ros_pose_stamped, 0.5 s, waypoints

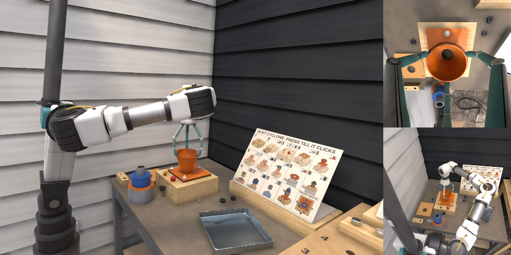R 587 -39 209, 0 0 -100, -50 -86 0, 110, tips 0 -61 200, 52 30 199, -53 31 200. Base. Camera -25 -963 579, 55 81 -22, 83 -56 4
pose: {position: {x: 0.5872, y: -0.0389, z: 0.2086}, orientation: {x: -0.966, y: 0.260, z: 0.000, w: 0.001}}
gripper: {position: 0.1096}
thumb: {thumb_x: 0.0000, thumb_y: -0.0611, thumb_z: 0.1996}
index: {index_x: 0.0525, index_y: 0.0305, index_z: 0.1994}
middle: {middle_x: -0.0534, middle_y: 0.0313, middle_z: 0.1999}
base: {forward: 0.0000, left: 0.0000, turn_left: 0.000}

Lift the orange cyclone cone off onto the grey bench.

pose: {position: {x: 0.5867, y: -0.0393, z: 0.2305}, orientation: {x: -0.966, y: 0.260, z: 0.001, w: 0.001}}
gripper: {position: 0.0911}
thumb: {thumb_x: 0.0000, thumb_y: -0.0483, thumb_z: 0.1991}
index: {index_x: 0.0366, index_y: 0.0203, index_z: 0.1990}
middle: {middle_x: -0.0369, middle_y: 0.0216, middle_z: 0.1993}
